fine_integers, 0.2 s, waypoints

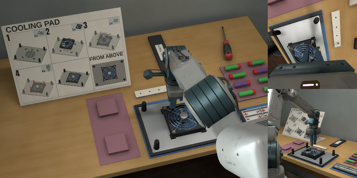R 514 288 73, 0 -1 -100, 99 13 0, 20. Base. Camera -353 355 1181, 64 5 -77, 7 -100 -1
51439,28817,7310,20602,23599,-86,2036,0,0,0

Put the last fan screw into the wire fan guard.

54783,29146,7295,14519,27747,-54,2036,3,7,-2
